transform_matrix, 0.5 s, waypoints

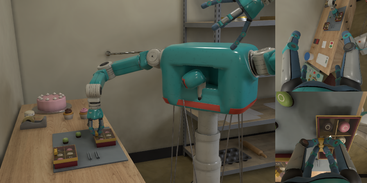R 368 -431 64, 2 0 -100, -14 99 0, 19, tips 0 -16 124, 16 0 124, 0 16 125, -15 0 125. L 497 255 579, 21 -79 -58, -97 -26 1, 126, tips 0 73 123, 73 0 123, 0 -73 123, -73 0 123. Base. Camera 1335 607 601, -76 -60 -23, -61 79 -3
right matrix: -0.990 -0.142 0.019 0.368 -0.142 0.990 0.003 -0.431 -0.019 0.001 -1.000 0.064; gripper: 0.019; thumb: 0.000 -0.016 0.124; index: 0.016 0.000 0.124; middle: 0.000 0.016 0.125; ring: -0.015 0.000 0.125
left matrix: 0.158 -0.965 0.209 0.497 -0.559 -0.262 -0.787 0.255 0.814 0.008 -0.581 0.579; gripper: 0.126; thumb: 0.000 0.073 0.123; index: 0.073 0.000 0.123; middle: 0.000 -0.073 0.123; ring: -0.073 0.000 0.123
base: 0.000 0.000 0.000

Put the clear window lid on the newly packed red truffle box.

right matrix: -0.990 -0.142 0.020 0.368 -0.142 0.990 0.000 -0.431 -0.020 -0.003 -1.000 0.074; gripper: 0.034; thumb: 0.000 -0.026 0.123; index: 0.026 0.000 0.124; middle: 0.000 0.028 0.123; ring: -0.028 0.000 0.124
left matrix: 0.157 -0.965 0.209 0.497 -0.559 -0.262 -0.787 0.255 0.814 0.007 -0.581 0.579
